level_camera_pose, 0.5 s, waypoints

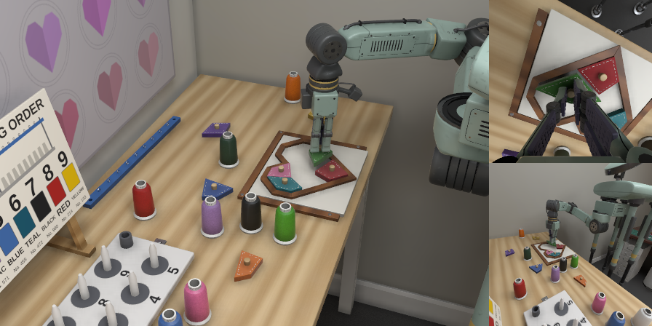R 160 768 1160, 0 100 0, 6 0 -100, 10. Base. Camera 829, -1 58 82, 100 2 0
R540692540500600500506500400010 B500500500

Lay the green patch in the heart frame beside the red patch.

R540693540501600499506499400000
